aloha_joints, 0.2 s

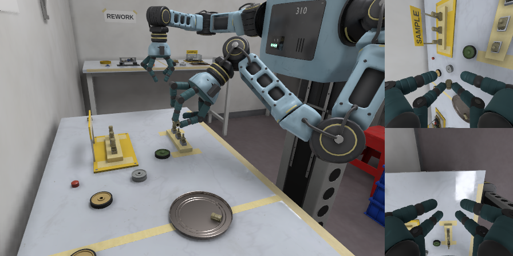R joints 69 79 -67 116 87 -94 -143, 412 -349 154, 0 0 -100, -100 3 0, 34, tips 19 -25 110, 19 25 110, -19 20 131, -19 -19 131. L joints 25 13 -54 123 -10 -101 55, 463 27 128, 71 0 -70, -70 -4 -71, 34, tips 19 25 110, 19 -25 109, -19 -13 132, -19 13 132. Torso joints 686. Base. Camera 647 564 343, -36 -85 -40, -93 37 4
[0.432, 0.219, -0.947, 2.152, -0.172, -1.760, 0.957, 0.30, 0.019, 0.025, 0.110, 0.019, -0.025, 0.109, -0.019, -0.013, 0.132, -0.019, 0.013, 0.132, 1.202, 1.384, -1.168, 2.016, 1.526, -1.633, -2.495, 0.30, 0.019, -0.025, 0.110, 0.019, 0.025, 0.110, -0.019, 0.020, 0.131, -0.019, -0.019, 0.131, 0.686, 0.000, 0.000, 0.000]

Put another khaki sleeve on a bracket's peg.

[0.317, 0.111, -1.026, 2.117, -0.465, -1.664, 1.329, 0.30, 0.019, 0.025, 0.110, 0.019, -0.025, 0.109, -0.019, -0.007, 0.130, -0.019, 0.007, 0.130, 1.202, 1.384, -1.168, 2.017, 1.526, -1.632, -2.495, 0.30, 0.019, -0.025, 0.110, 0.019, 0.025, 0.110, -0.019, 0.020, 0.131, -0.019, -0.020, 0.131, 0.686, 0.000, 0.000, 0.000]
